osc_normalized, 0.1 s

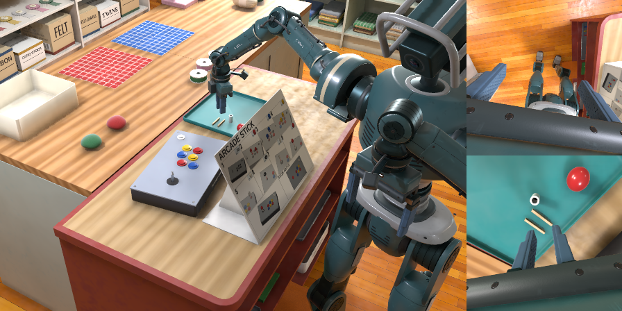R 35 -755 80, -1 0 -100, 31 95 0, 25. L 389 149 426, 0 0 -100, 0 -100 0, 110. Base. Camera 1089 527 1114, -53 -60 -60, -76 64 2

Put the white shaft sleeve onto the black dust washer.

[-0.076, 0.013, -0.024, 0.000, 0.005, -0.079, 0.54, 0.000, 0.000, 0.000, 0.000, 0.000, 0.000, -1.00, 0.000, 0.000, 0.000]
